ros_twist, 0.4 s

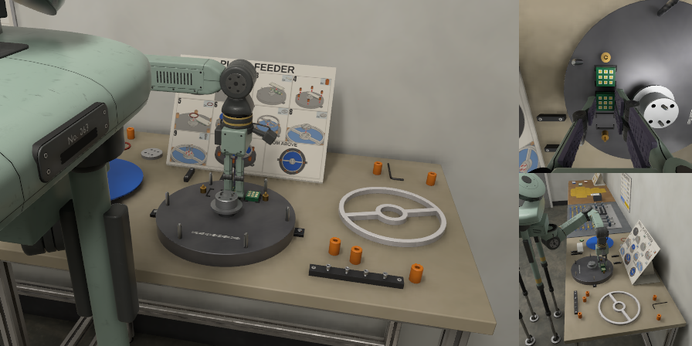R 582 -216 60, 0 0 -100, -100 0 0, 29. Base. Camera -379 -414 589, 88 13 -45, 17 -98 4

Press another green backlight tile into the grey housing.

twist: {linear: {x: 0.000, y: 0.006, z: -0.034}, angular: {x: 0.00, y: 0.00, z: 0.00}}
gripper: {position: 0.018}
cmd_vel: {linear: {x: 0.000, y: 0.000}, angular: {z: 0.000}}
